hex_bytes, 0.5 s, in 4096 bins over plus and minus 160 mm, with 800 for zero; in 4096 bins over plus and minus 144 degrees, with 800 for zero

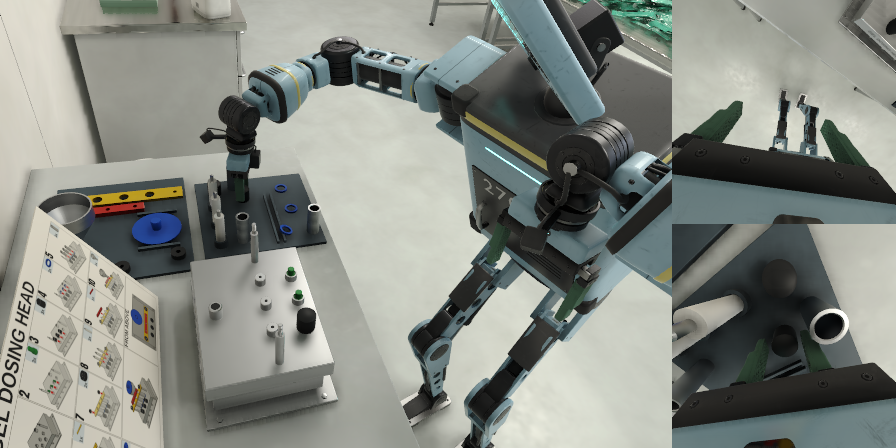R -169 775 1000, -1 100 -1, 3 1 100, 46. L 308 490 470, 1 100 0, -57 0 82, 110. Base. Camera 1612, 6 65 75, 100 -8 0

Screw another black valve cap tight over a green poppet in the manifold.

7FB7FA7BD800800800C8F800800800800800800000800800800
